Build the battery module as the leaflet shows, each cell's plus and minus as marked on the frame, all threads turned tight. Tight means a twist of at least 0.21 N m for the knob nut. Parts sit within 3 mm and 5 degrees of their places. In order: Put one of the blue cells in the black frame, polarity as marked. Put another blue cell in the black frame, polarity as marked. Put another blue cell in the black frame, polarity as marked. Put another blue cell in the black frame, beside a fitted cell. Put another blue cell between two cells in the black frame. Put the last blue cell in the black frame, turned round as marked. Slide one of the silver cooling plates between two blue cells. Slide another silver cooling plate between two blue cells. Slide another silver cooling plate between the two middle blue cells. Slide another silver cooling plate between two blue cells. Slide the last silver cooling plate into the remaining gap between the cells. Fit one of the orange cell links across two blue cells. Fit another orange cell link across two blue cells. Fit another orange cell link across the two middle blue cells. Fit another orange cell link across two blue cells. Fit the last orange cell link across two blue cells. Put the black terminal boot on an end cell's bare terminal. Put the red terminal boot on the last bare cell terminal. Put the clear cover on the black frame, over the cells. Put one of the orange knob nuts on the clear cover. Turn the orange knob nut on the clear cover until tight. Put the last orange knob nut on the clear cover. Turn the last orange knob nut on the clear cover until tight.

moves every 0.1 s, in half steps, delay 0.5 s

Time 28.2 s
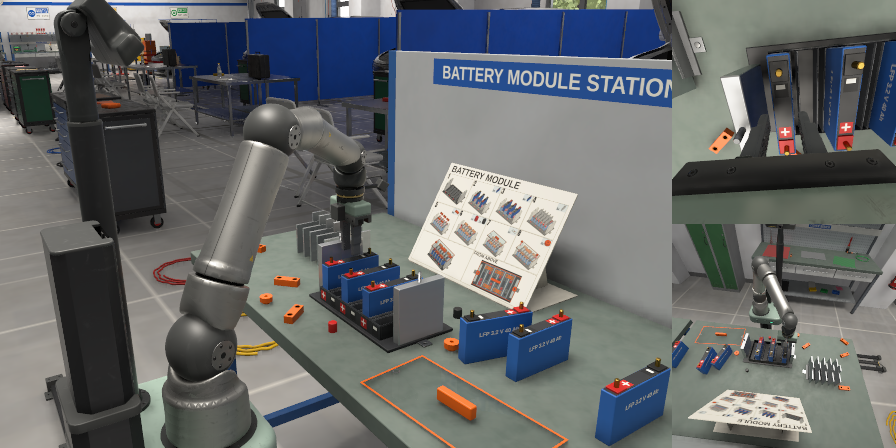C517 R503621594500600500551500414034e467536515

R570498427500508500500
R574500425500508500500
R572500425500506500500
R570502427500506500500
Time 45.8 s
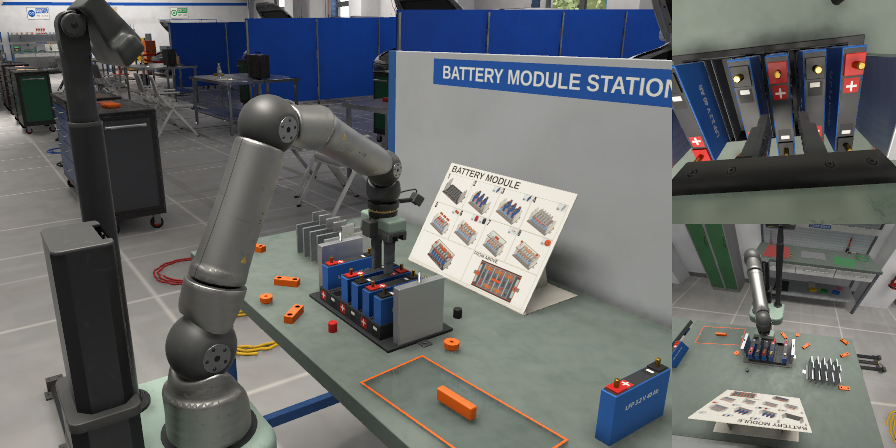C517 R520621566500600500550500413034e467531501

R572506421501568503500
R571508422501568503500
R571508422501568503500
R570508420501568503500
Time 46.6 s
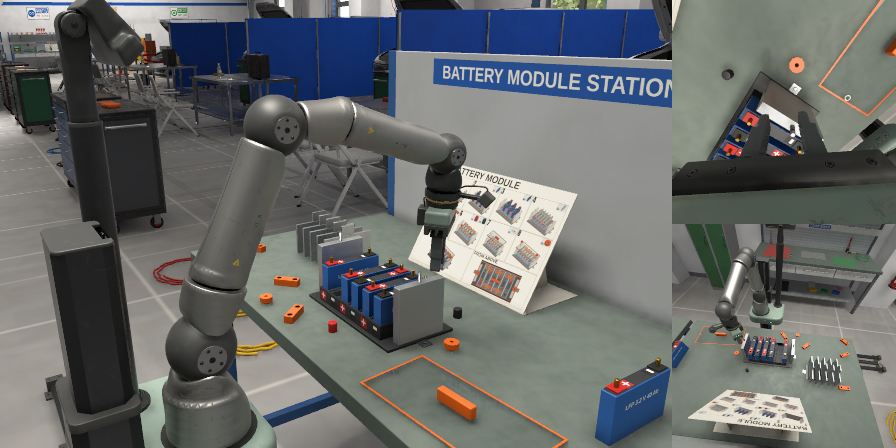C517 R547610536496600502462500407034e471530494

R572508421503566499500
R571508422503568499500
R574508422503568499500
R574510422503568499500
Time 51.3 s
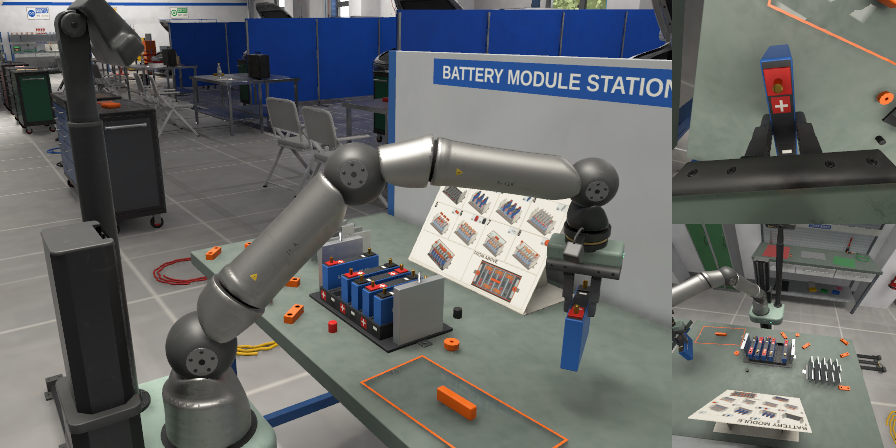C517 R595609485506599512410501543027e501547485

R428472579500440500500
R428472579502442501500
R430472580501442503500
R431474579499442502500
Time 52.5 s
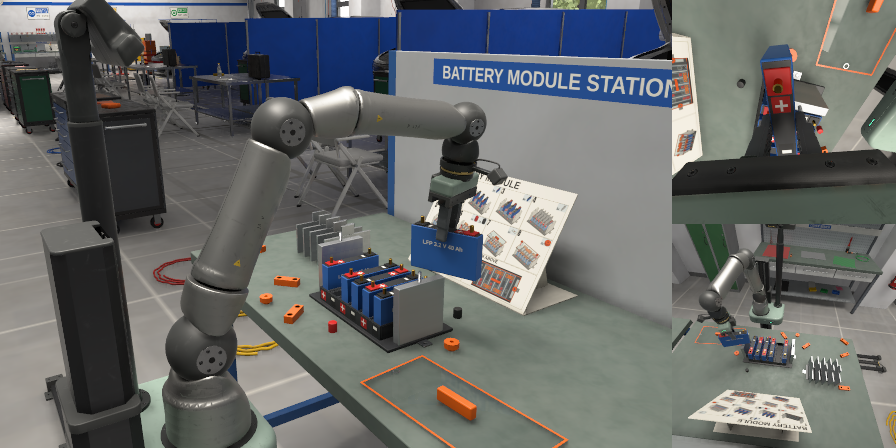C517 R547594540489599508442500419027e473531494

R431490579500442500500
R433510575500444500500
R440538568500450500500
R455566554500460500500
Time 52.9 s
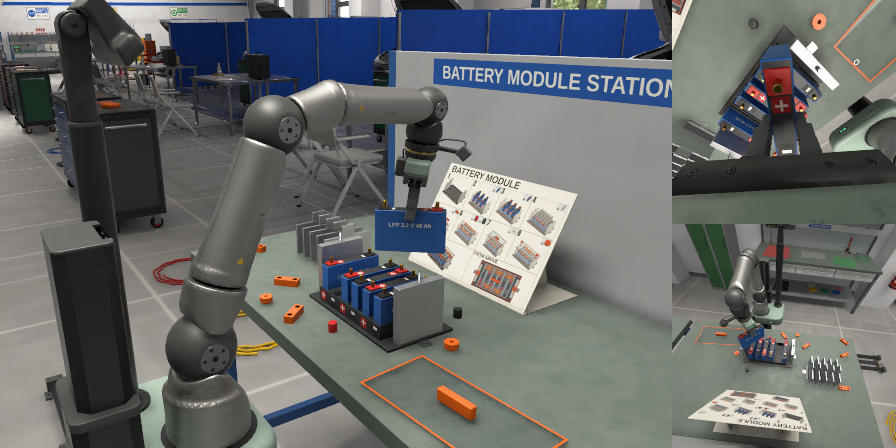C517 R531589558486599502485500401027e470531499

R468586537502472501500
R482592519502484501500
R492588509499494502500
R497574501
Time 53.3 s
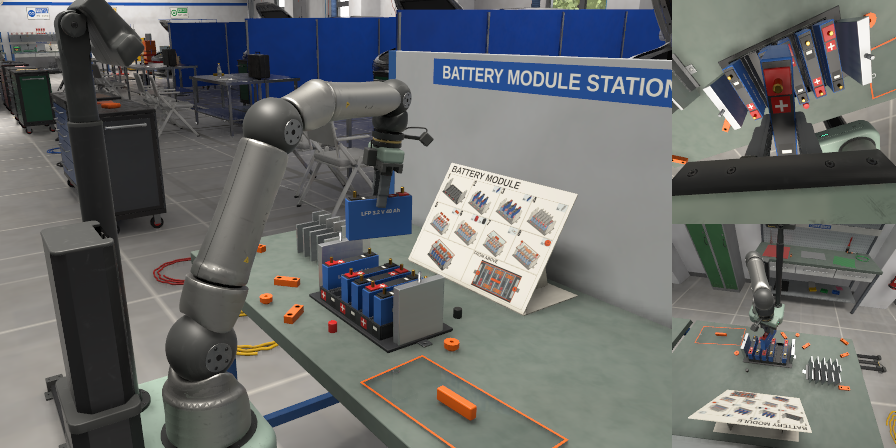C517 R516588575487599496530500405027e469533506

R501550498500500500500
R501524498
R500506500
hold
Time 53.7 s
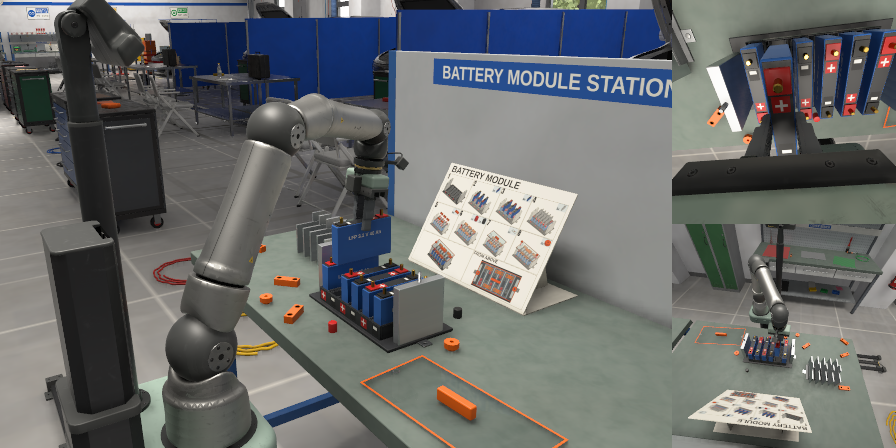C517 R509607584488599493551500414027e470536511

hold
hold
R501504498
R501514498
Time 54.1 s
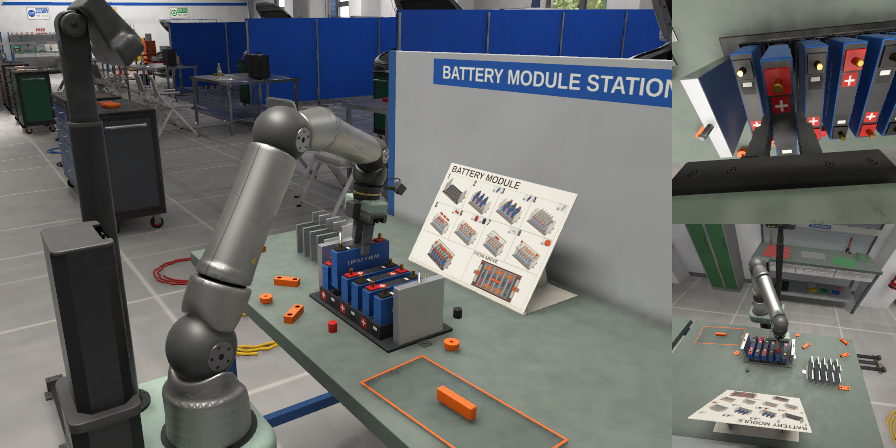C517 R508620584488599493552500415027e472537513

R500518500
R500518500e511504502
R500524500e512506503
R501532498
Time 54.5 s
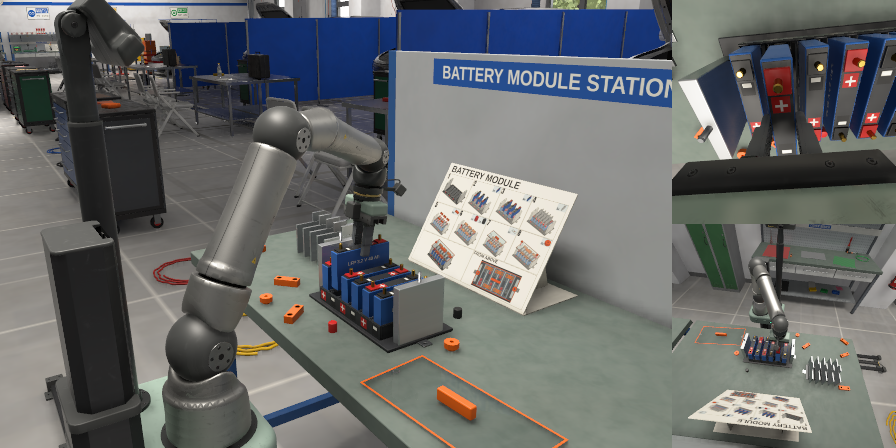C517 R508620584488599493552500415027e472537513

R498528499
R500520500
R500508500
hold
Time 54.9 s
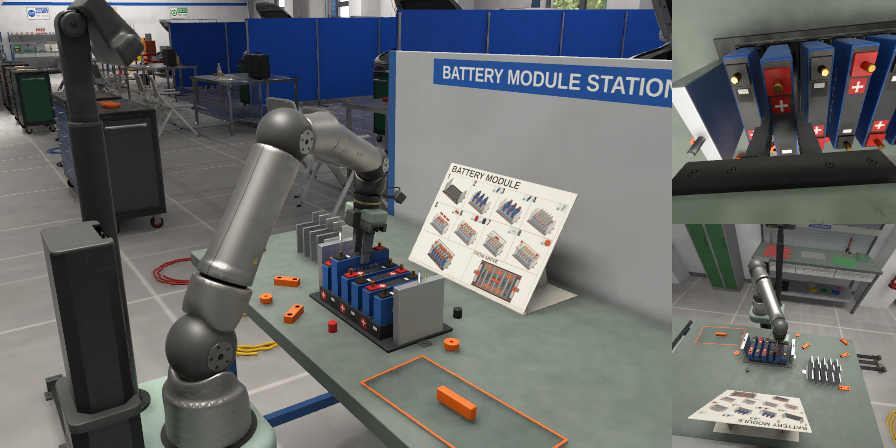C517 R508626584488599493552500415027e473538514

hold
R500502500500500500510
R500502500500500500507
hold
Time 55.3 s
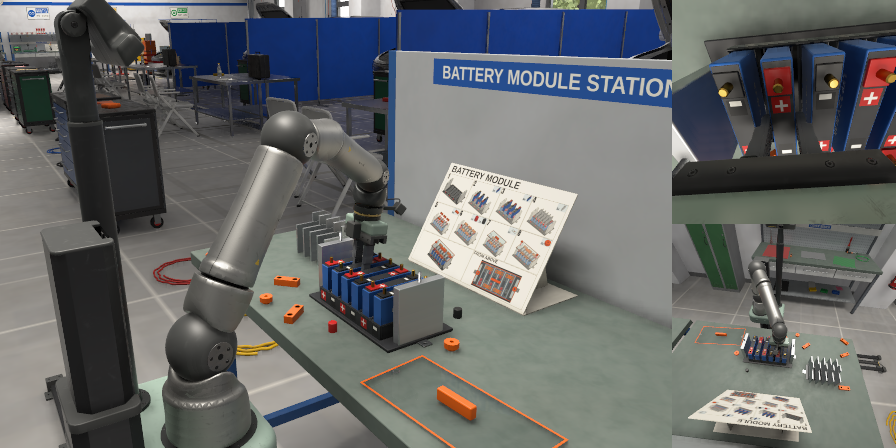C517 R508632584488599493552500415027e475540515

hold
R498488499
R500468500
R504454498
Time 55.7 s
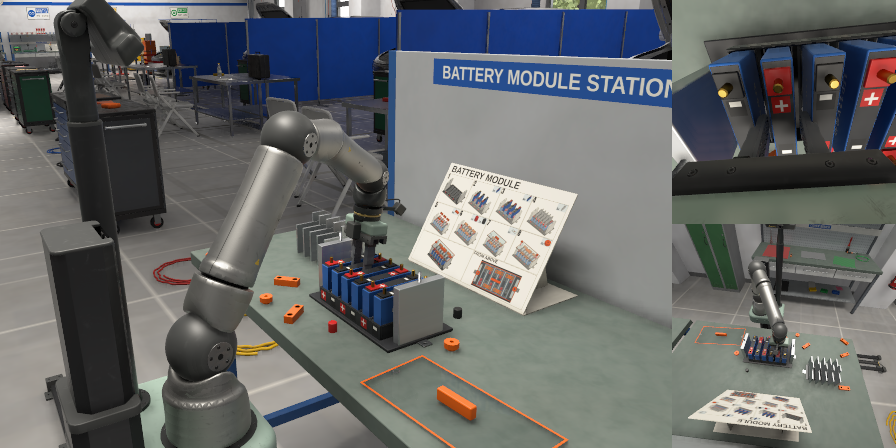C517 R508632584488599493552500415037e475540515

R508454496
R526460486501500498500
R555464472503500495500
R577468457504500493500
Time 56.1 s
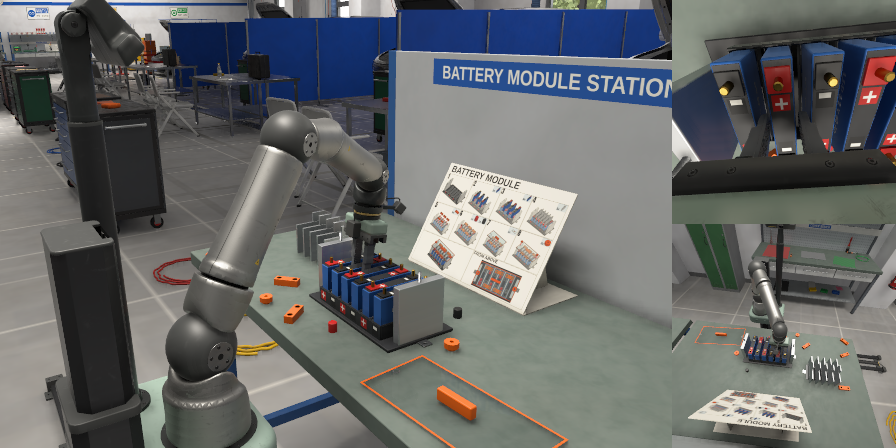C517 R508630584488599493552500415034e475539515

R589474453503500492500
R594478450503500492500
R597480449504500493500
R593484451504500493500
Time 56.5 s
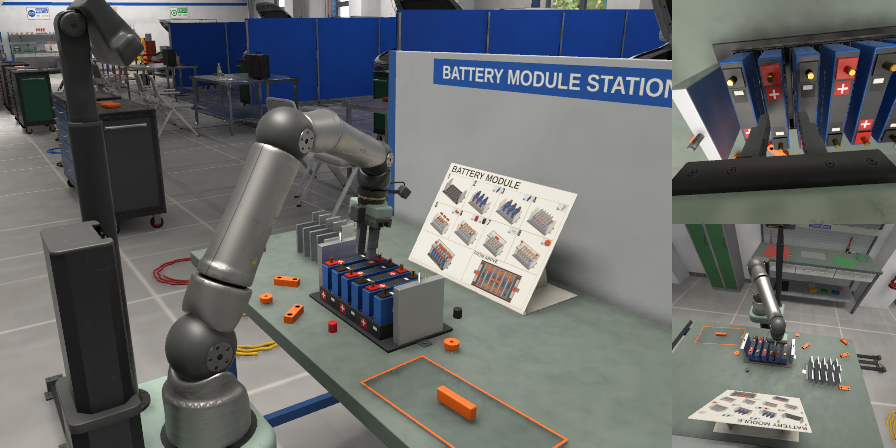C517 R513621582489599494552500415034e473538512

R585490456504500493500
R568496463503500492500
R547506473
R526508486501500498500
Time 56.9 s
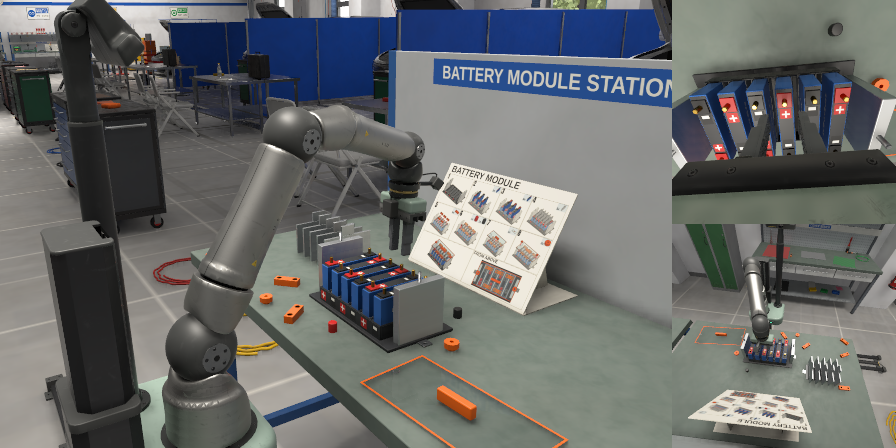C517 R533615571495600497552500415034e477537507

R511504495
hold
hold
B500502500
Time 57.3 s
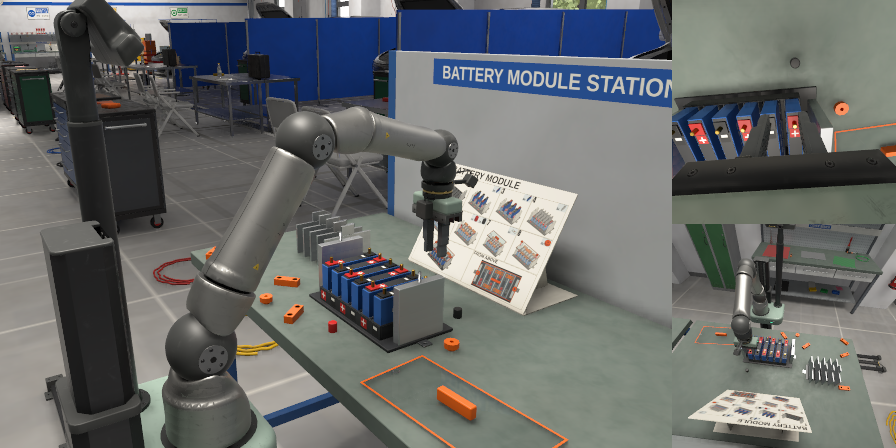C517 R550613562499600500552500415034e482539504

B500509500
B500519500
B500530500
B500539500
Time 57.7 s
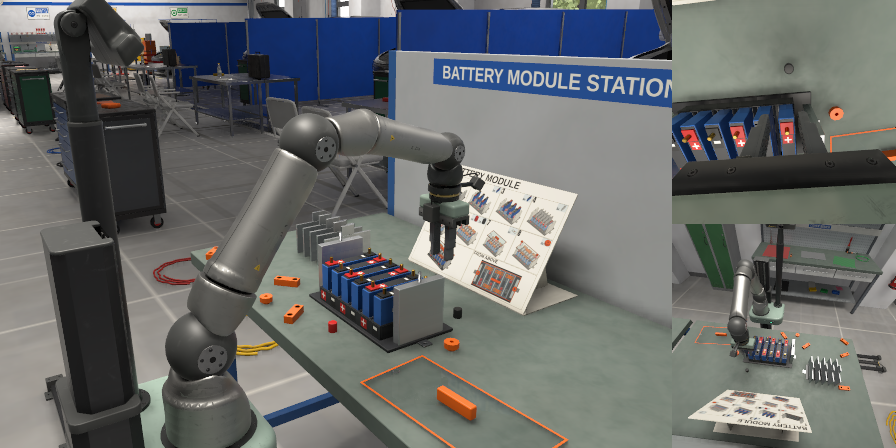C517 R552614561500600500552500415034e484539504

B500546500
B500552501
B500558501
B501563500
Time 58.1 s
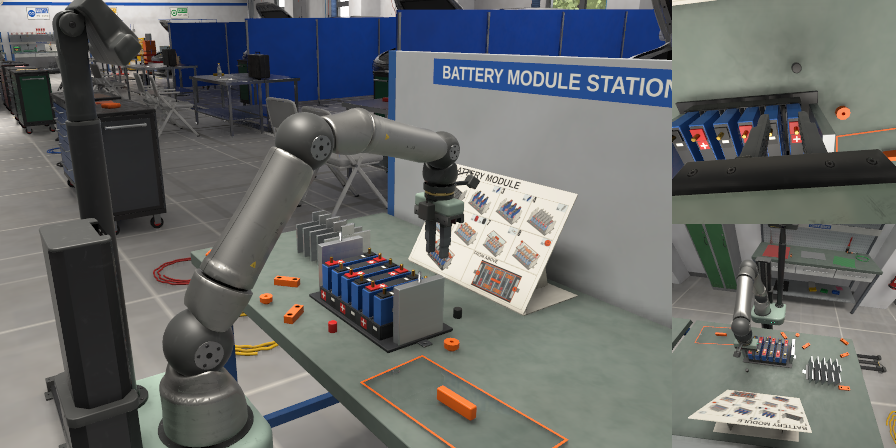C517 R549614566500600500552500415034e482539507

B501565500
B500566500
B500565501
B500563501
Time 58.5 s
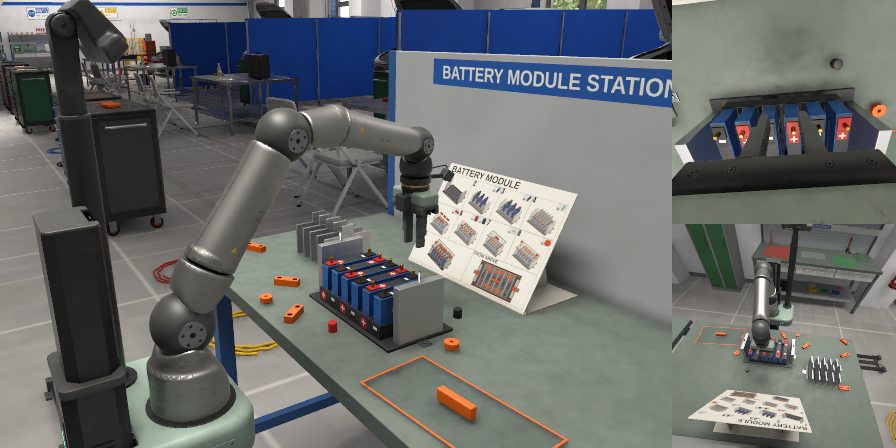C517 R538614584500600500552500415034e471539524

B500560500
B501555500
B501548500
B500541500
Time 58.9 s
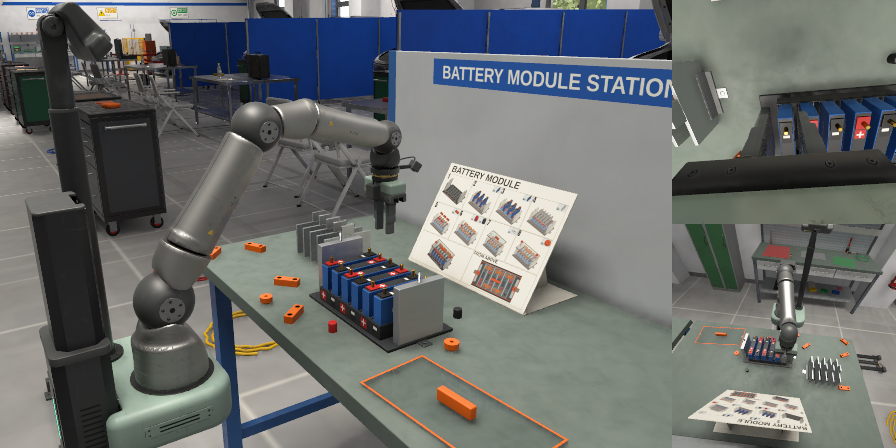C517 R522614610500600500552500415034e456539549

B500532500
B500523500
B500514500
hold
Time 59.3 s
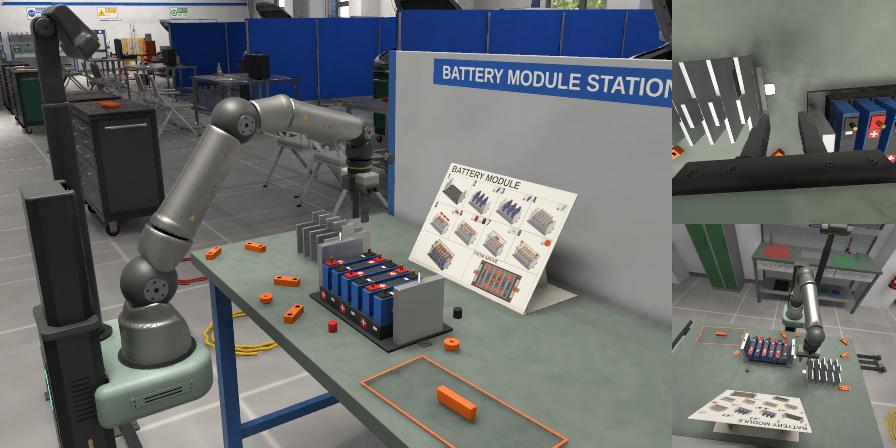C517 R509614633500600500552500415034e442539572

hold
hold
hold
hold
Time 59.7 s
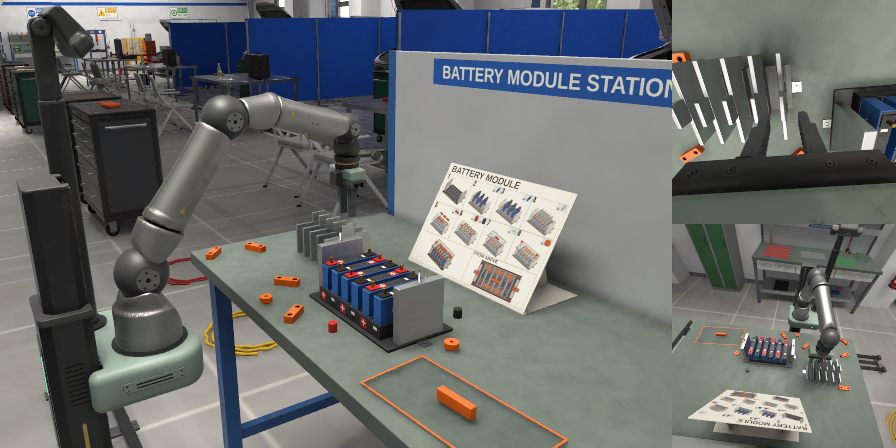C517 R502614644500600500552500415034e434539585

hold
R501504498500500500488
R502506497
R502510497
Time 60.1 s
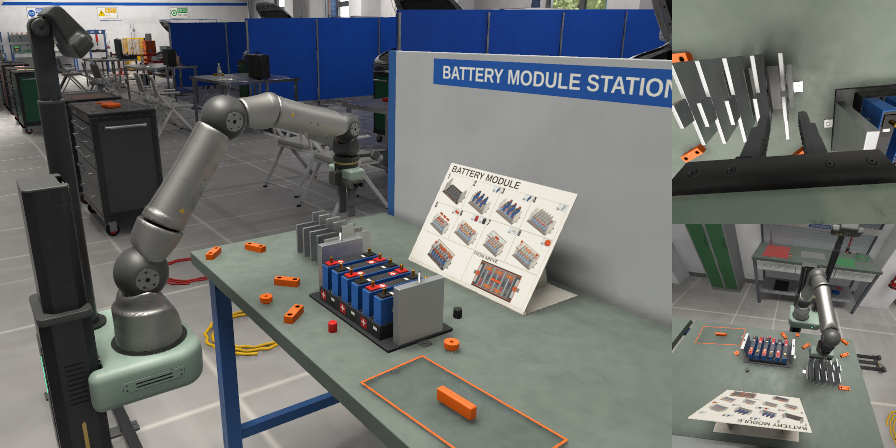C517 R502614644500600500552500415034e434539586

R500512500
R500508500
hold
hold
hold
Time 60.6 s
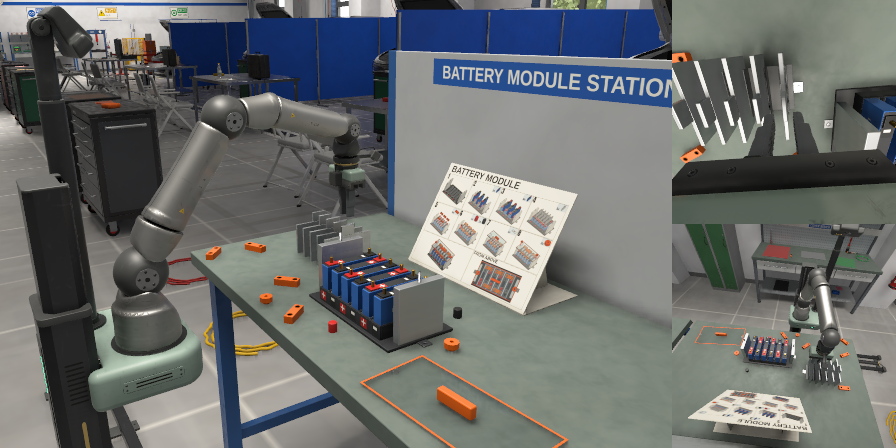C517 R502615644500600500552500415022e434539586

R500514500
R500528500
R502534501
R500534500
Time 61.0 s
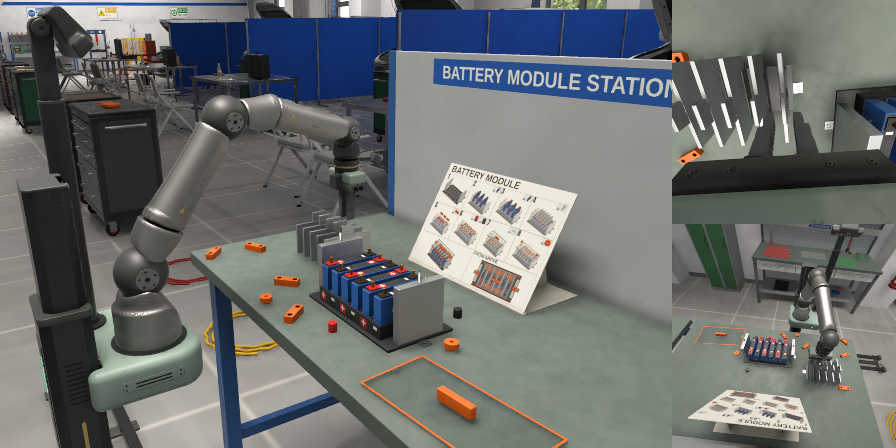C517 R502616643500600500552500415022e434540586

R500530500
R500524500
hold
hold
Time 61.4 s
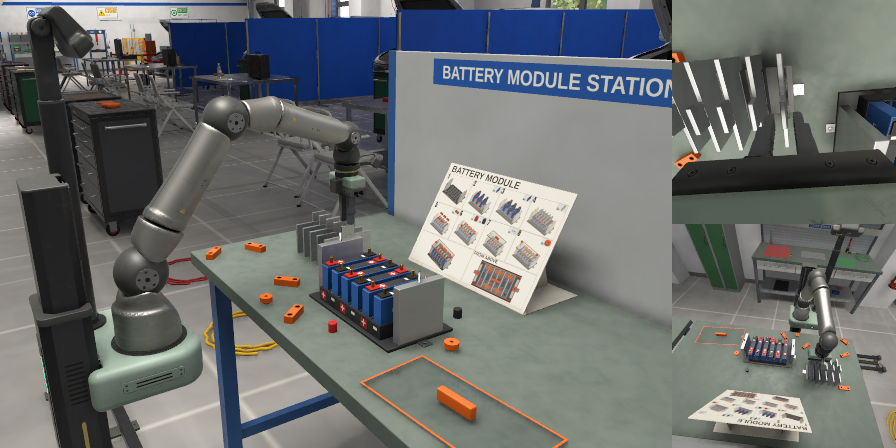C517 R502620643500600500552500415022e435540587

R500500500
hold
R500500500500500500478
hold
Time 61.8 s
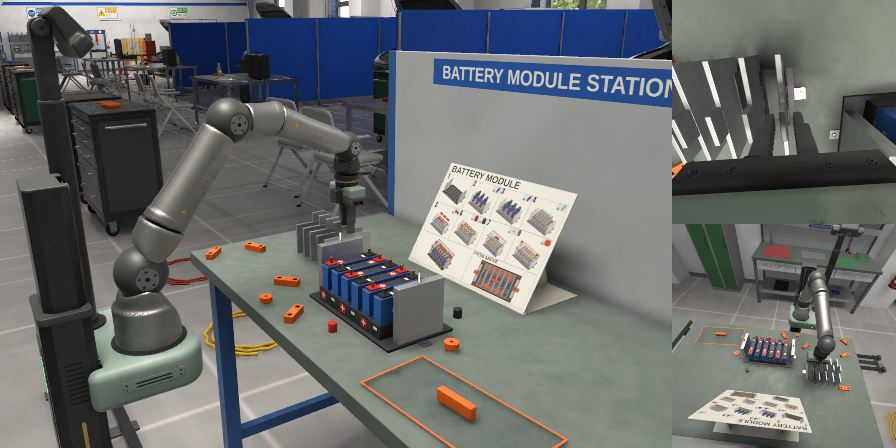C517 R502626643500600500552500415022e436541587

hold
hold
R500496500
R500478500
R500458500
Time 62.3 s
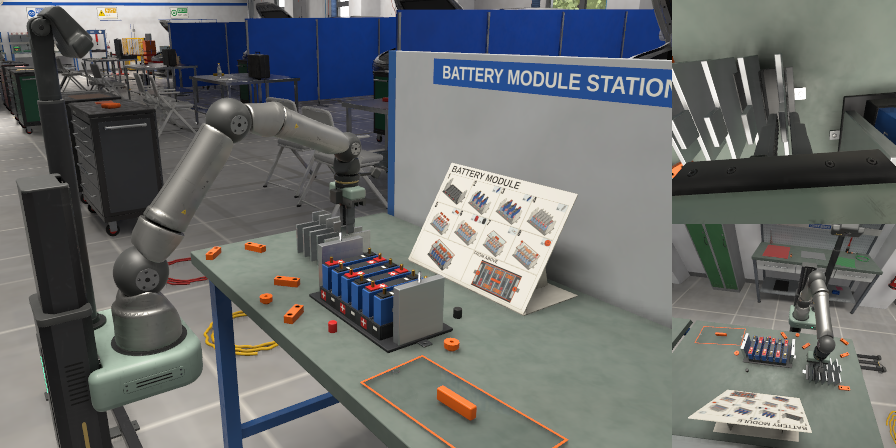C517 R502626643500600500552500415006e436541587

R500440500
R500428500
R500416500
R501408496
R501406477
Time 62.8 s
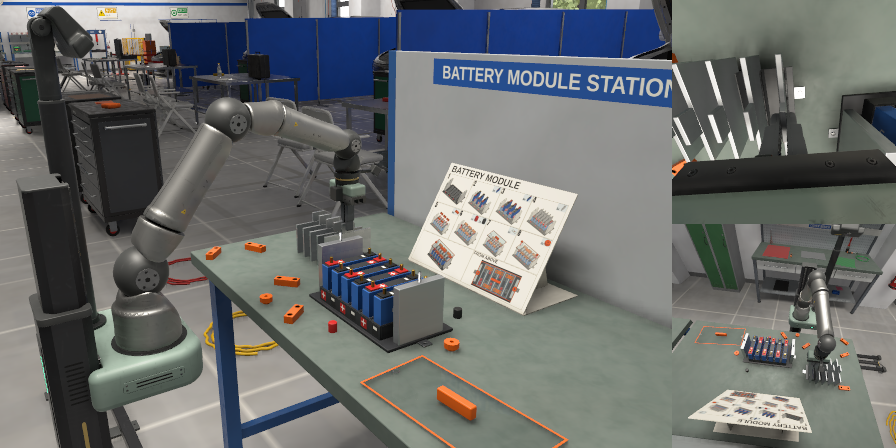C517 R502623643500600500552500415006e436541587

R504412455
R505434428
R505460410
R506476398
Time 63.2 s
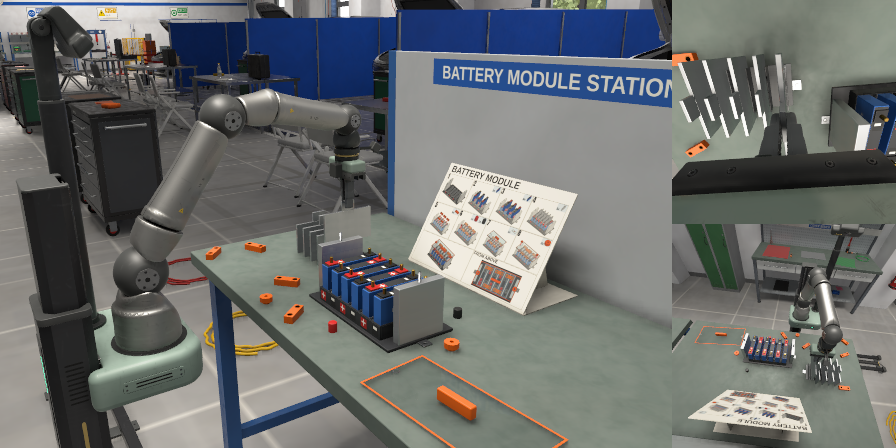C517 R502606643500600500552500415006e433539586

R507484396
R507486396
R507488396
R506502398
